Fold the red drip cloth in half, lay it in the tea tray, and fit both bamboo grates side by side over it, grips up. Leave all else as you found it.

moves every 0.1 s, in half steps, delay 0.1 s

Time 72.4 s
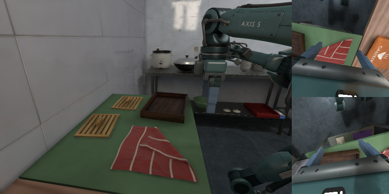C520 R580565433500600500476500403110e625523493 L542549356500600500477500403110e571506287

hold
B505500503
B517500512
B533500524
B546500533
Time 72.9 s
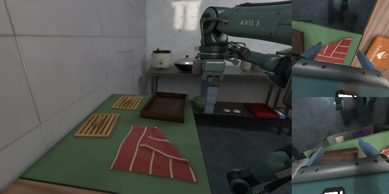C520 R572565431499600500480500402110e614523493 L537549354500600500481500402110e567506286

B554500539
B555500539
B549500535
B539500528
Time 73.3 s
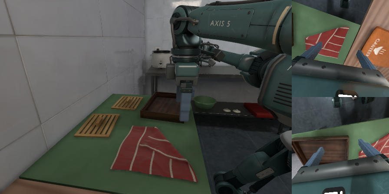C520 R543565426500600500491500400110e579523492 L516549345500600500492500400110e555506281

B523500517
hold
hold
hold
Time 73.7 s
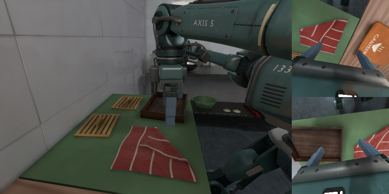C520 R535565424500600500494500400110e569523490 L511549341500600500495500400110e552506279

hold
hold
hold
R496502496500504500460 L498502498500504500460
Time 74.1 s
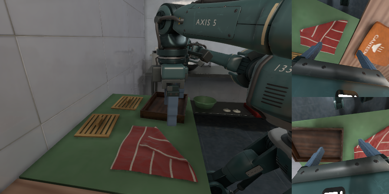C520 R536565424500600500494500400110e570523490 L512549342500600500495500400110e552506279

R490504492500510500460 L496506496500508500460
R483508483500520500460 L495510490500514500460
R477510475500528500460 L493512488500520500460
R473512471500534500460 L491516486500524500460
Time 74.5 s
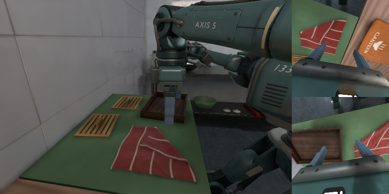C520 R533566421500600500483500401086e568523489 L511550340500600500487500401082e552507278

R471512471500536500462 L489516485500528500467
R471512473500538500500 L489516485500528500500
R471512473500538500500 L489514485500526500500
R473512473500538502500 L489514485500524500500
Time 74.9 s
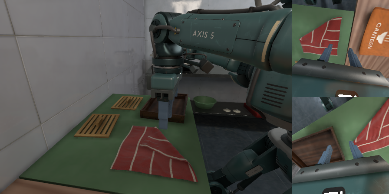C520 R527569415500600500457500409050e562522483 L509554337500600500468500405046e552510276

R475510473500538502500 L491514488500524500500
R475510475500538500500 L493514488500524500500
R475510475500538500500e481494473 L491514488500526500500
R475512477500538500500e483490473 L491514488500524500500
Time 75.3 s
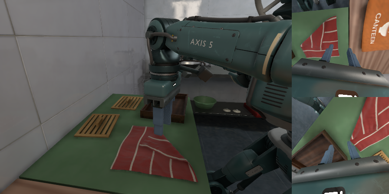C520 R522571409500600500434500425044e557522477 L507557334500600500451500413044e552512275

R477510477500538502500e485496477 L493512488500524500500
R477510477500538502500e485500477 L493512488500524500500
R477508477500538500500 L491512490500522500500
R477508477500538500500 L491512490500522500500
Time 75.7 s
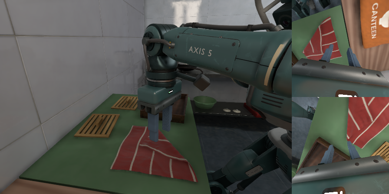C520 R517574404500600500414500449044e553521470 L505560331500600500435501424044e552515273

R479510479500538500500 L493512490500522500500
R479510479500538500500 L493512488500522500500e502502496
R479510479500536500500 L491512488500522500500
R479510477500536502500 L491510490500522500500
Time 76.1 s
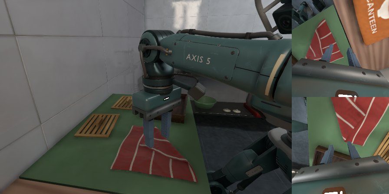C520 R513575400500600500404500472044e550522466 L503562329501600500425501434044e552516273

R479510477500538502500 L493512490500522500500
R479508479500538500500 L493512490500522502500
R479508479500538500500 L493512490500522502500
R477510477500538500500 L493512490500524500500
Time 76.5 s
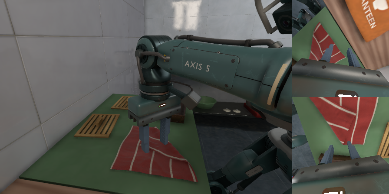C520 R508577395500600500400500499044e548522460 L501564327500600500415500447044e552518272

R477510479500538502500 L493512488500522500500
R479510479500538502500 L491512488500522500500
R479508477500538500500 L491512488500524500500
R477510477498538500500 L491512488500524500500
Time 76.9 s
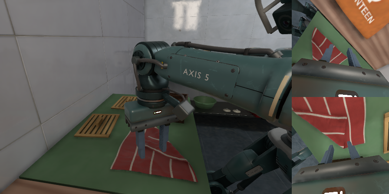C520 R503579389500600500405500531044e545523452 L499567324500600500406500465044e552520271

R477510475500538500500 L493512488500524500500
R475510475500538500500 L493514490498524500500
R475510475500538500500 L491514488498524500500
R475512477500538502500 L491514488500524500500e502504496
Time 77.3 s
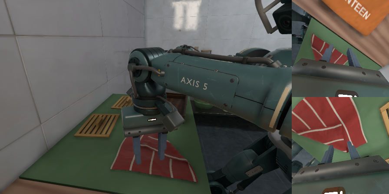C520 R499581385500600500415500553044e543524447 L498570322500600500402500480044e552522270

R475512475500536502500 L491514488500524500500e502504496
R473512473500538500500 L491514488500526500500e502504496
R471514471500538500500 L489516485500526500500
R471518471500538502500 L489518483500526500500
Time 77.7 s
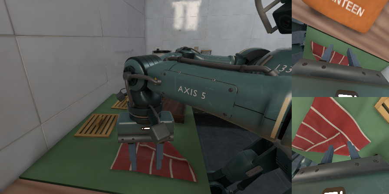C520 R493584378501600500436500577044e542527435 L495573319500600500400500501044e552523269

R473526471500536502500 L489520483500526500500
R477540475500532500500 L489520485500524500500
R483554479500528500500 L491522488500522500500
R497560490500518500500 L494522494500514500500
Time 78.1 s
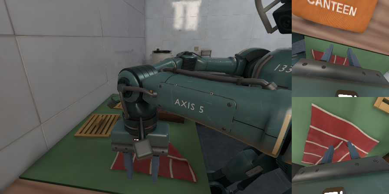C520 R488592373500600500457500590044e541532426 L493578316500600500402500518044e552526269

R512558501500508502500 L498518500
R537540516 L503512512
R561516527 L507508522
R576502532e504476580 L507506528
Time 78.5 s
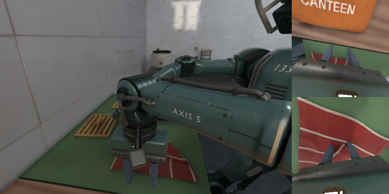C520 R495601375499600500460500592044e541534434 L494581317500600500402500521044e551527269

R578500532e508474573 L506506530
R578500532500500498500 L506506530
R576498534 L507506528
R578500534 L507506528
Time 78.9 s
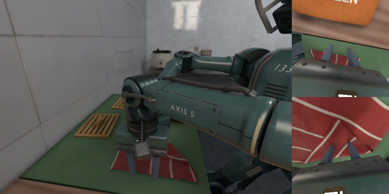C520 R511601382499600500460500592044e543530449 L495582324500600500402500520044e549527272

R578498532 L509506528
R576500532 L509506528e493494512
R578500532 L507506528
R578500534 L507504528
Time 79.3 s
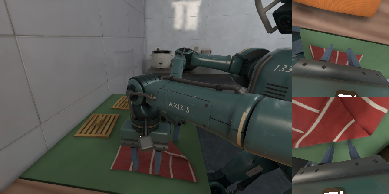C520 R527601389499600500460500592044e547528460 L496583330500600500402500520044e548527275

R574496532 L507506528
R561484525500490498500 L507510528
R547468520500480498500e519474527 L506514530500502500500
R523456513500470500500 L507516528
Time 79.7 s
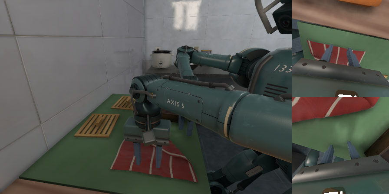C520 R540598395500600500454500589044e551524468 L498585336500600500402500521044e545527278

R504454506500464500500 L507516526
R486462505500462498500 L507516522
R476474505500464498500 L505516518
R482488503500478500500 L501510512
